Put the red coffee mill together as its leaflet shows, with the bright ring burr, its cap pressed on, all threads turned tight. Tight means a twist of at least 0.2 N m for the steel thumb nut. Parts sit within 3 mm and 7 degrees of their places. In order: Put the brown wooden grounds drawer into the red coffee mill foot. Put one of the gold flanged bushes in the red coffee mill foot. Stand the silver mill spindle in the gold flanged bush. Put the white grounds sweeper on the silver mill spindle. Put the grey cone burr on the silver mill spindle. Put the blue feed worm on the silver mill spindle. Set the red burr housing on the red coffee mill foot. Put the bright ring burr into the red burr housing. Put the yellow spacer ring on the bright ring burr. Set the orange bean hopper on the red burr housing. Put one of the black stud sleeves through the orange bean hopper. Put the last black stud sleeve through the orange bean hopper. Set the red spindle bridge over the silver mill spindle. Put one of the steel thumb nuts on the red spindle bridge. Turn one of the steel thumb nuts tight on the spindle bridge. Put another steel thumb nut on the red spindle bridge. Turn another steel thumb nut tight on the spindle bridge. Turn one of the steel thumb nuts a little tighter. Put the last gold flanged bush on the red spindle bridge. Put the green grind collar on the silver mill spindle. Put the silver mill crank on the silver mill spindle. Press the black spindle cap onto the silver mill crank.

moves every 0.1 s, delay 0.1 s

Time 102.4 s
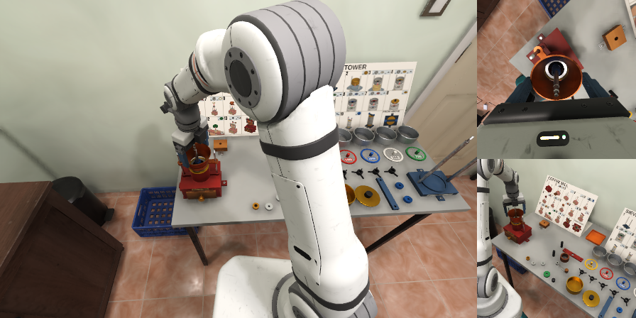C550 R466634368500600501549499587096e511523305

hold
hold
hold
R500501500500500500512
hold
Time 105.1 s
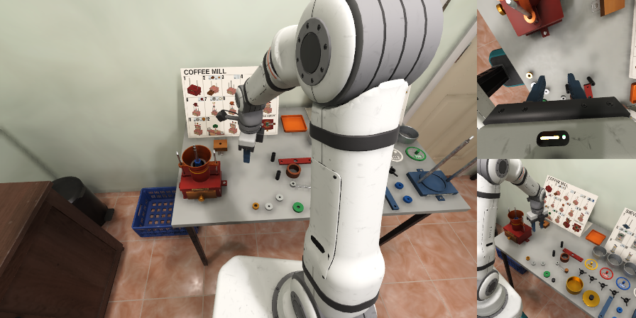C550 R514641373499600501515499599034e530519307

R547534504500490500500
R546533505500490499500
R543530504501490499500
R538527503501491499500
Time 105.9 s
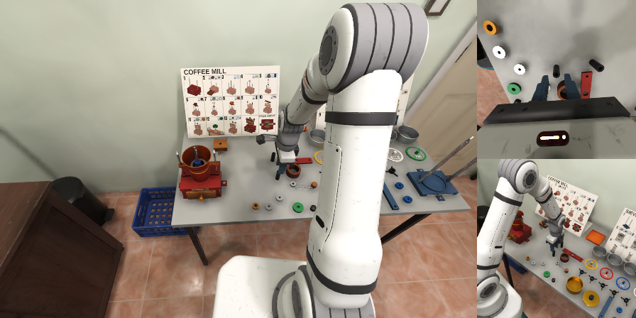C550 R541661376499600501494499600030e541527321

hold
hold
R500499500
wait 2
R500508500500499500500
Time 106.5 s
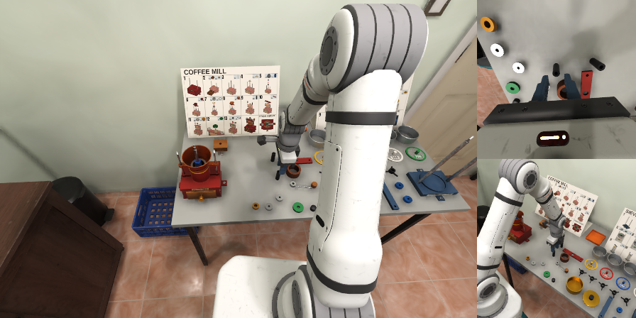C550 R541661376500600501494499600030e541527321

R500517500
R500521499
R500518500
R500511499
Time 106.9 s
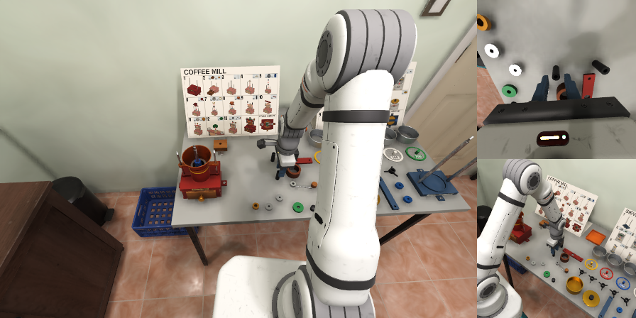C550 R541667376500600501493499600030e541531326

hold
hold
hold
R500500500500500500477
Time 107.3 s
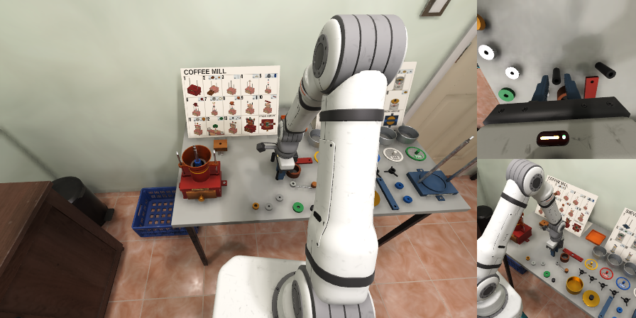C550 R541669376500600501493499600030e541532327

hold
hold
hold
hold
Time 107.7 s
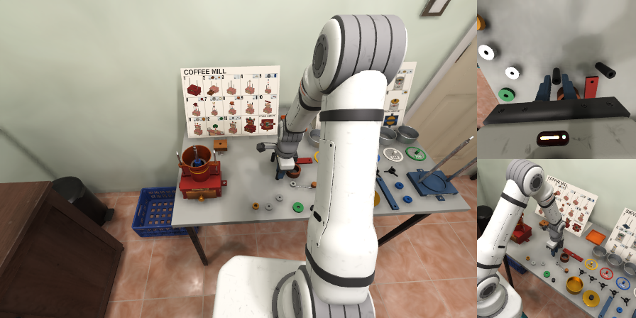C550 R541669376500600501493499600016e541532327

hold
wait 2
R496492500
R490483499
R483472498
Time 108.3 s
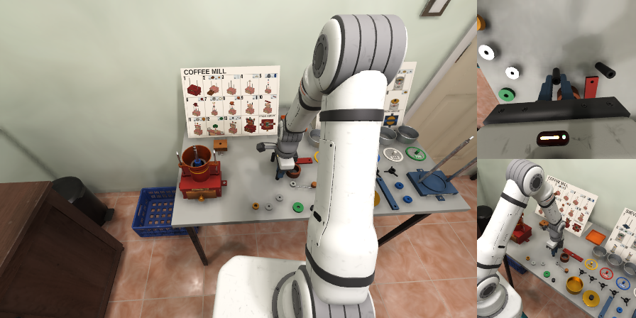C550 R540668376500600501493499600015e540530325

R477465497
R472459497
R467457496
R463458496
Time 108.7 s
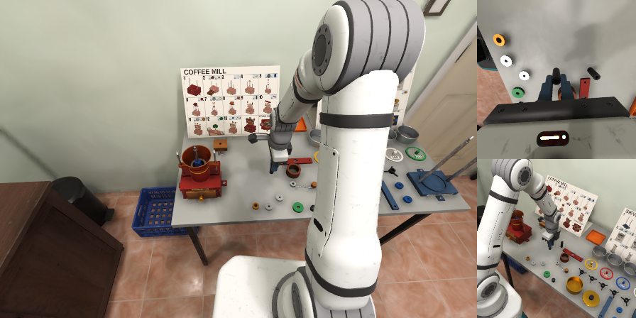C550 R531653374500600501493499600015e536522313

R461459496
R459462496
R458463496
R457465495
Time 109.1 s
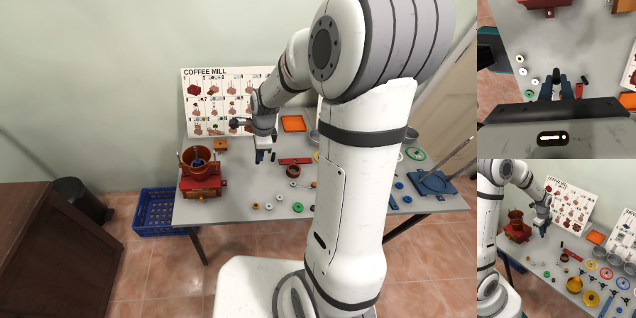C550 R515637372500600501493499600015e531518303

R456466496
R456466496
R456467495
R460469495
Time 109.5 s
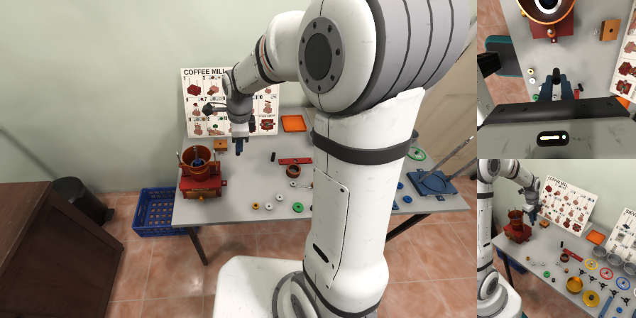C550 R497623370500600501493499600015e527516297

R464473496
R473479498
R482486498
R491493499
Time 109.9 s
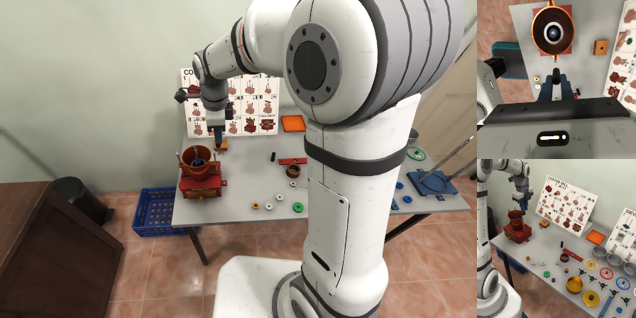C550 R483612369500600501493499600015e524515295

R496497500
R498499500
hold
hold
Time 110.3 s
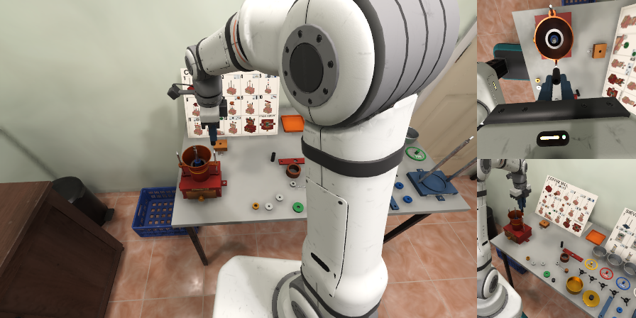C550 R482611368499600501493499600015e524515295

hold
R501509500
R501517500
R501519500
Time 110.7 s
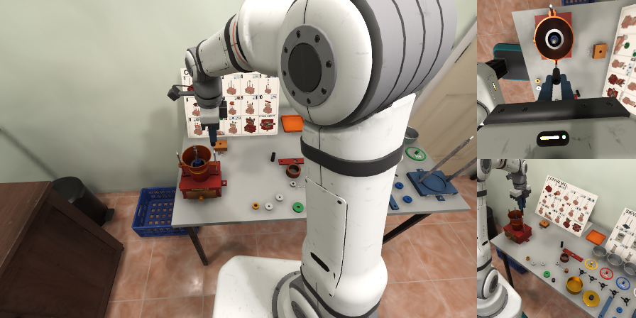C550 R482615368499600501493499600015e523516296

R500514500
R500511500
R500509500
R500506500
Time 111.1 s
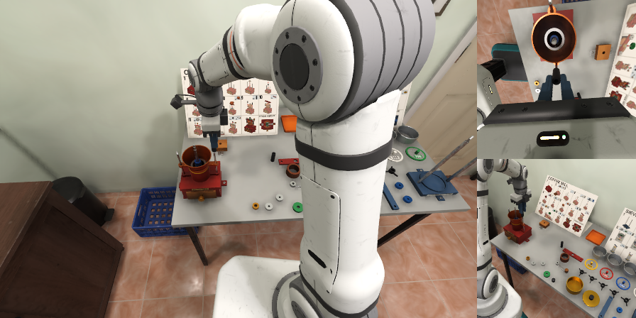C550 R482620368499600501493499600015e522517298

hold
hold
hold
R500507500
R500515500
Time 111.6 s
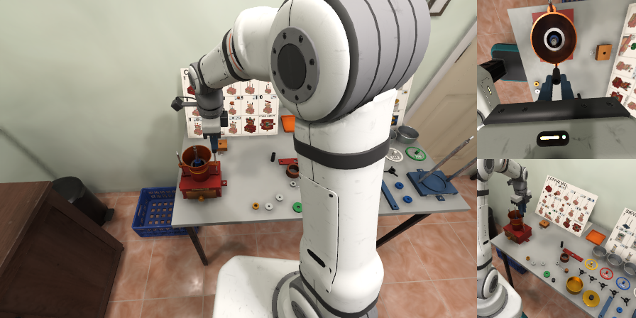C550 R482621369499600501493499600015e522517298

R500525500
R500529500
R500526500
R500519500
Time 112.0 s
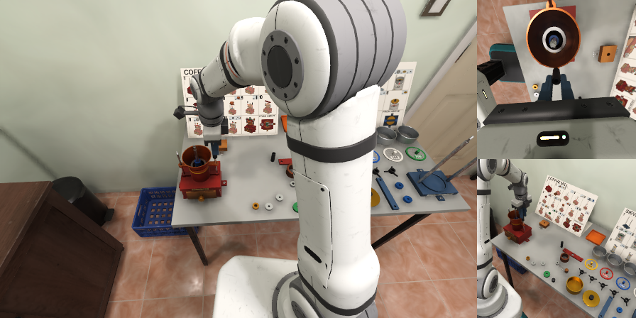C550 R482632369499600501493499600015e519520303

R500513500
R500509500
hold
hold
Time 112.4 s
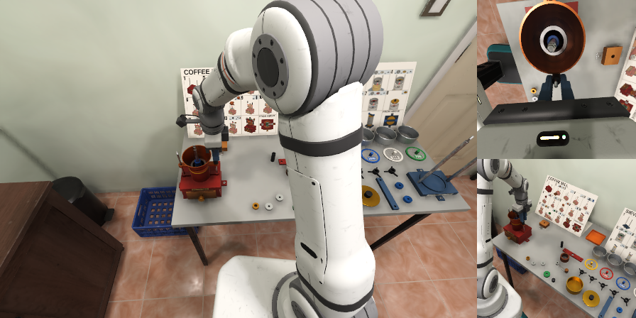C550 R482636369499600501493499600015e518521305

hold
hold
R500501500500500500511
hold
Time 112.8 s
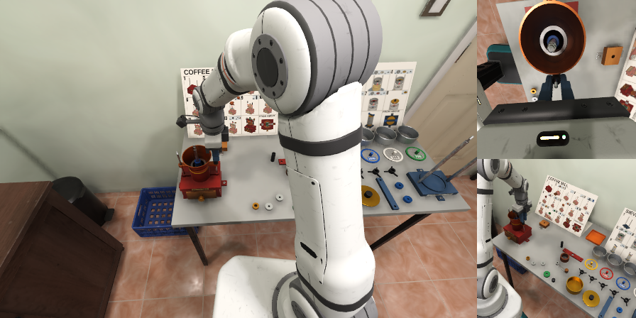C550 R482636369499600501493499600017e518521305

hold
hold
hold
hold
R500491500
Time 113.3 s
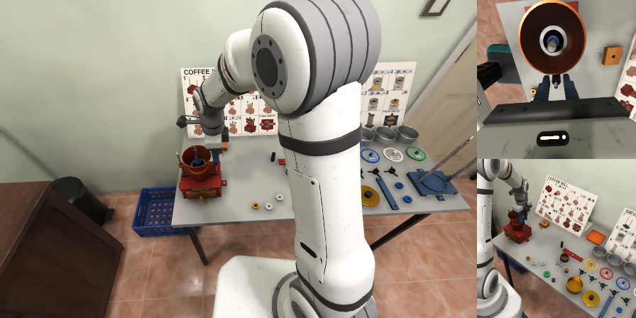C550 R482636369499600501493499600026e518521305

R500482500
R502473500
R505472502500500500504
R511480506
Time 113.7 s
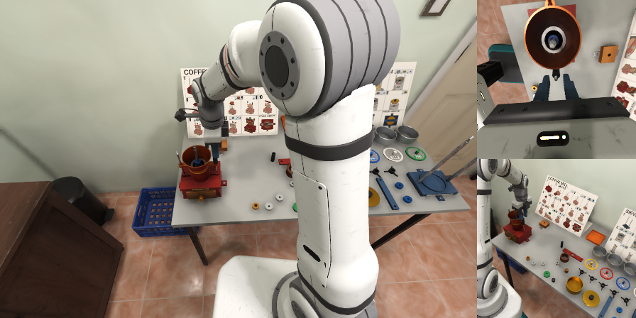C550 R483627369499600501493499600026e521518301

R518493510
R527509515
R533520518
R538527520
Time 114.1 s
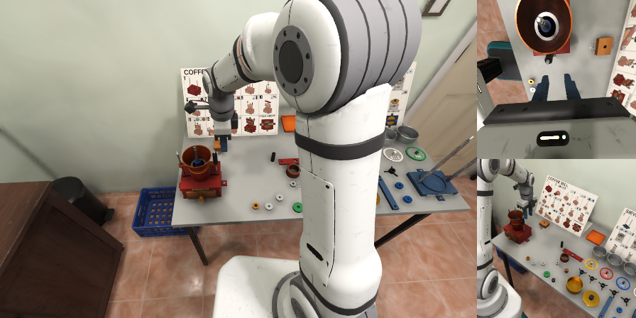C550 R493628375499600501493499600030e524519304

R540529521
R541530521
R541530522
R540530522
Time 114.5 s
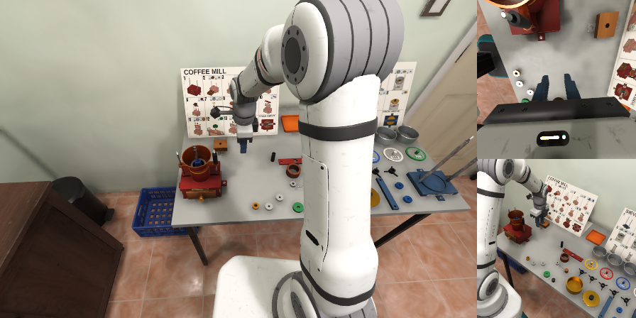C550 R509640383499600501493499600030e528524314

R540530522
R541529522
R541529521
R537527519
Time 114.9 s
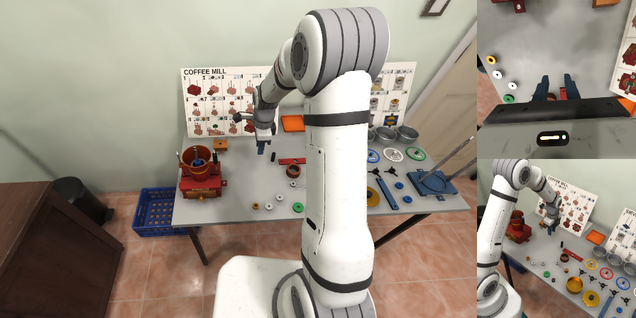C550 R525652392499600501493499600030e534531325

R532523517
R524517513
R517512509
R509506505
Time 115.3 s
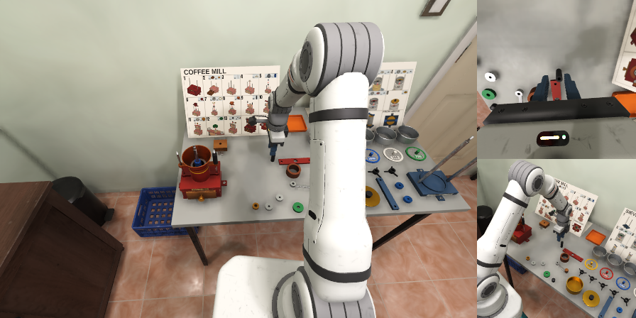C550 R536661398499600501493499600030e538536332

R503502503
hold
hold
R500500499
hold
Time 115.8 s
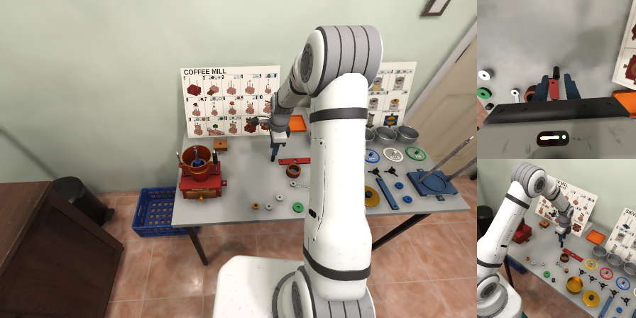C550 R536661399500600501493499600030e539537333

hold
R500508500
R500516500
R500521500
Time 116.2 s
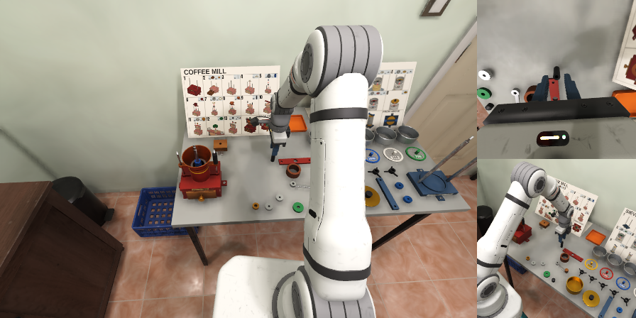C550 R537663399500600501493499600030e539538335

R500518500
R500511499
R500504499
hold
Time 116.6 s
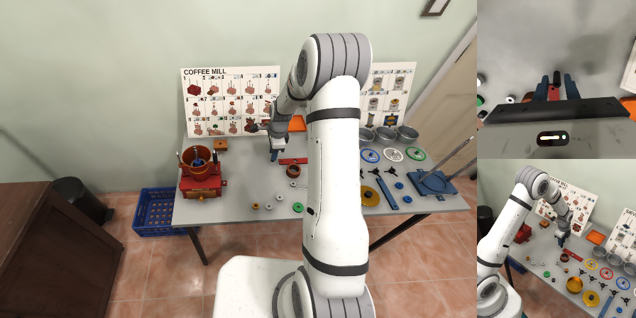C550 R537669399500600501493499600030e539541337

R500500500
R500500500500501500478
R500500500
hold
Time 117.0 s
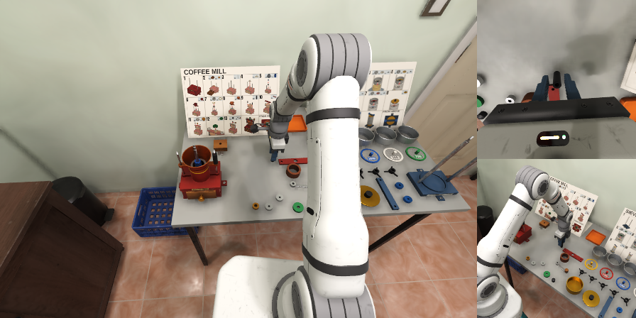C550 R537669399500600501494499600018e539541337

hold
hold
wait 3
R495492498
R489482496
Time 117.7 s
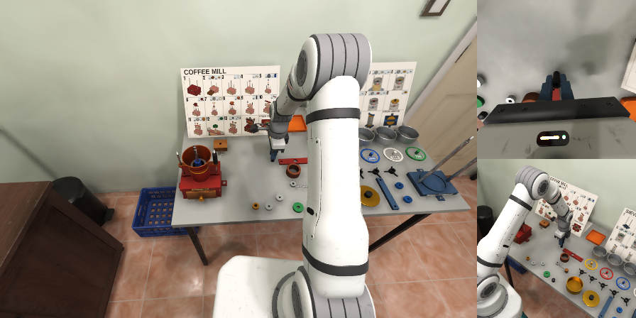C550 R536668398500600501494499600014e538541336

R480469493
R474461491
R468456489
R464455486
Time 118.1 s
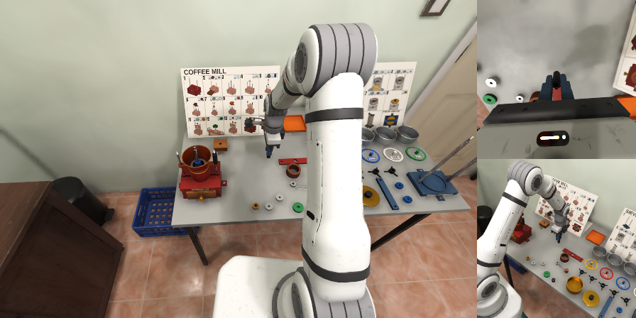C550 R526654395500600502494498600014e534532327

R461456485
R459457485
R456460485
R454462484
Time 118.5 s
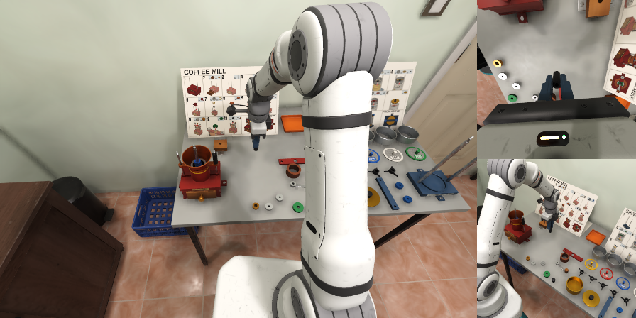C550 R510637389500600501494499600014e528524315

R453465483
R452467483
R451469483
R450470483
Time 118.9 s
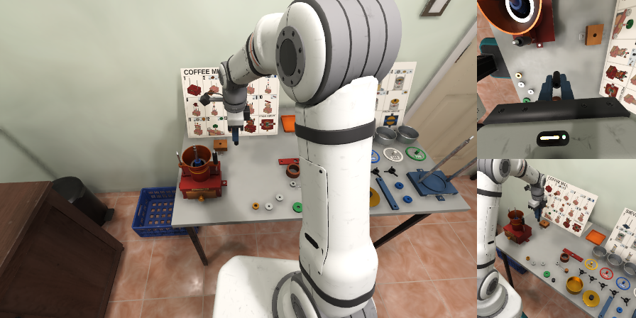C550 R491623382500600501494499600014e523520306

R451471482
R450471482
R450470482
R450471482
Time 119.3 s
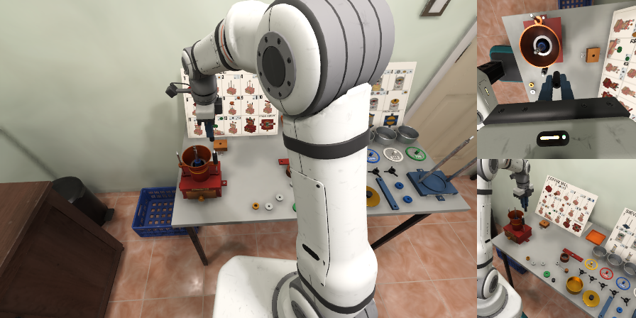C550 R473613375499600501494499600014e517519301

R453474483
R458481485
R467496488
R476511492
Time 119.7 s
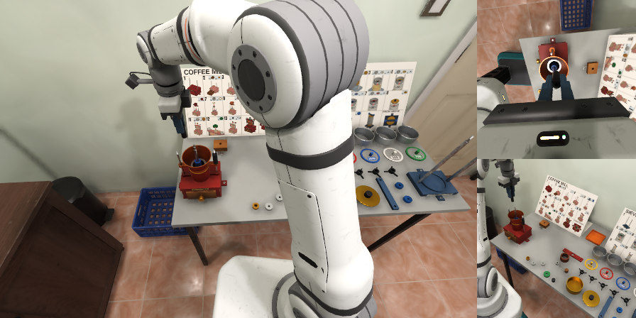C550 R455603368499600501494499600014e511520299

R487521496
R495521498
R500513499
R500506499
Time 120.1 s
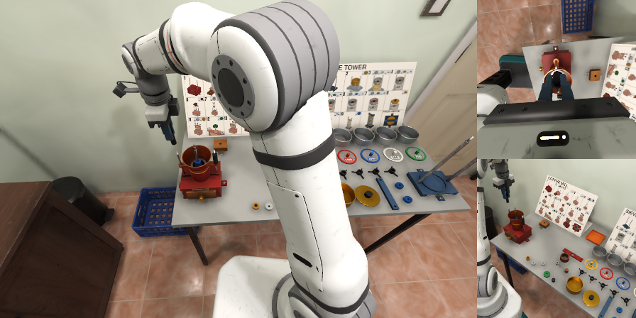C550 R450611366499600501494499600014e508522301

hold
hold
hold
R501508500
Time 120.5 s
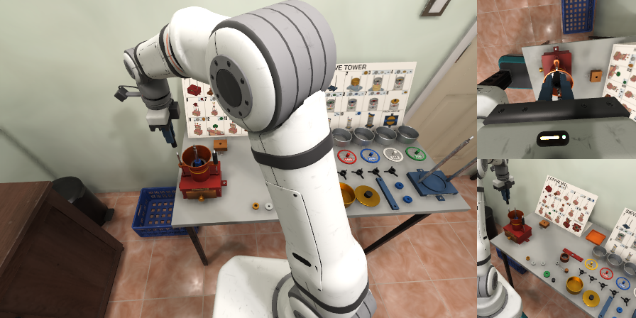C550 R450612366499600501494499600014e508522301

R501516500499499500500
R501518500
R500514501
R500511500
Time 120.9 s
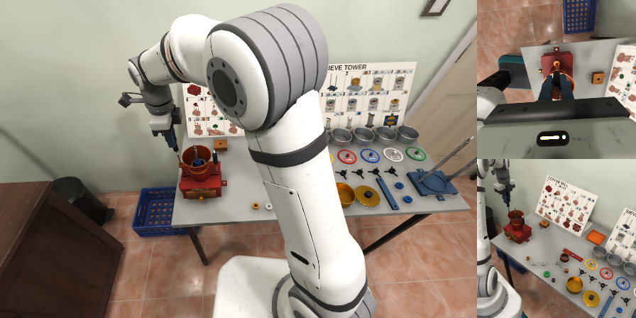C550 R450618366499600500493500600014e507524302

R500509500
R500505500
hold
hold
